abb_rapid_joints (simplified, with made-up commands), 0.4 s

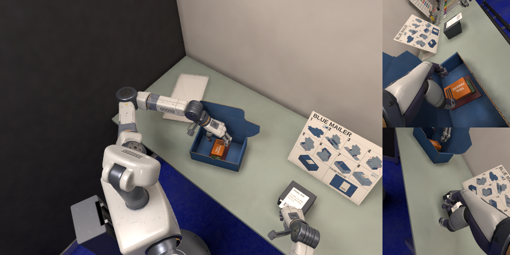R joints 72 59 -77 103 99 -58 -32, 525 -200 107, 0 -1 -100, 34 94 -1, 26, tips 15 26 125, 24 67 126, 6 68 125, -10 40 66, -21 39 59. L joints 55 79 -62 122 83 -49 -3, 461 270 111, 2 -1 -100, -72 70 -2, 67, tips 15 -5 124, 24 -87 126, 6 -88 125, -10 -41 66, -22 -39 59. Torso joints 680. Base. Camera 163 -459 1352, 14 57 -81, 91 -40 -12
T_ROB_R: MoveAbsJ [72.2,58.8,-76.8,102.8,99.1,-57.7,-32.3], v10, fine, tool0;
T_ROB_R: g_MoveTo 25.6;
T_ROB_R: Set_thumb [15.0,26.5,124.6];
T_ROB_R: Set_index [24.0,66.7,125.8];
T_ROB_R: Set_middle [6.2,67.6,125.4];
T_ROB_R: Set_ring [-9.8,40.3,65.8];
T_ROB_R: Set_little [-21.0,39.4,59.4];
T_ROB_L: MoveAbsJ [54.7,79.0,-62.1,122.4,82.6,-49.4,-3.0], v10, fine, tool0;
T_ROB_L: g_MoveTo 67.1;
T_ROB_L: Set_thumb [14.6,-5.4,124.1];
T_ROB_L: Set_index [23.6,-87.4,125.7];
T_ROB_L: Set_middle [6.4,-87.6,125.2];
T_ROB_L: Set_ring [-9.5,-40.6,66.2];
T_ROB_L: Set_little [-21.5,-38.7,59.4];
Set_torso [679.8];
Set_base [0.0,0.0,0.0];

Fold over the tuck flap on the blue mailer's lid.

T_ROB_R: MoveAbsJ [75.5,55.8,-77.4,104.1,92.5,-57.6,-17.4], v80, fine, tool0;
T_ROB_R: g_MoveTo 22.2;
T_ROB_R: Set_thumb [15.0,28.5,124.6];
T_ROB_R: Set_index [23.9,65.7,125.8];
T_ROB_R: Set_middle [6.2,65.6,125.4];
T_ROB_R: Set_ring [-9.9,40.4,65.1];
T_ROB_R: Set_little [-21.4,39.4,58.7];
T_ROB_L: MoveAbsJ [53.5,81.5,-61.7,123.7,85.5,-46.2,1.4], v30, fine, tool0;
T_ROB_L: g_MoveTo 46.9;
T_ROB_L: Set_thumb [14.6,-18.4,124.2];
T_ROB_L: Set_index [23.6,-76.4,125.7];
T_ROB_L: Set_middle [6.4,-75.6,125.2];
T_ROB_L: Set_ring [-9.6,-40.3,66.0];
T_ROB_L: Set_little [-21.4,-38.8,59.5];
Set_base [0.1,-0.1,0.0];
